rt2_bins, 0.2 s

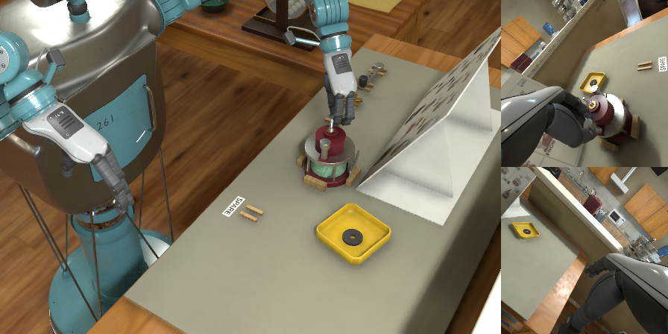R 433 -305 316, 0 0 -100, 100 0 0, 96, tips 15 -12 123, 21 106 124, 4 106 125. L 558 236 132, 0 0 -100, -78 62 0, 14, tips 15 -33 124, 24 -61 125, 7 -61 125. Base. Camera 993 -702 944, -42 60 -68, 83 55 -3

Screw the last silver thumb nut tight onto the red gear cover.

0 128 128 128 128 128 128 0 128 128 128 128 128 128 128 128 128 128 128 128 128 128 120 255 128 128 128 128 128 128 128 128 128 128 128 128
